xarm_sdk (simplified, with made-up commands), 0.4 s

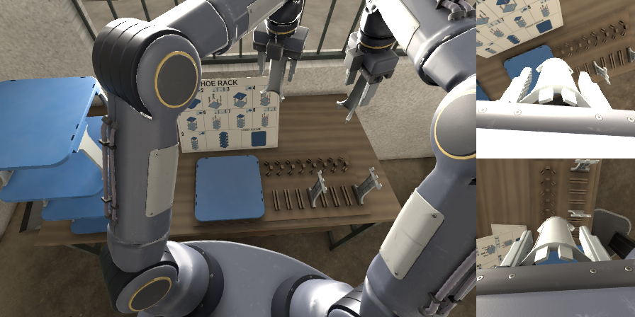R 539 -169 454, 6 -14 -99, -92 -40 0, 67. L 563 32 456, 15 -3 -99, -17 -99 1, 67. Base. Camera 41 15 834, 53 12 -84, 22 -98 0
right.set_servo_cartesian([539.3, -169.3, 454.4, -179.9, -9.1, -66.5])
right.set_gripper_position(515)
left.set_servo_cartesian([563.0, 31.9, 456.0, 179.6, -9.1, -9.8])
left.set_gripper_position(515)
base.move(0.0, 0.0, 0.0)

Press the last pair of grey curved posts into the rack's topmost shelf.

right.set_servo_cartesian([501.5, -107.8, 540.4, -180.2, -9.1, -63.1])
right.set_gripper_position(439)
left.set_servo_cartesian([558.1, 106.2, 541.5, 180.1, -8.9, 19.4])
left.set_gripper_position(442)
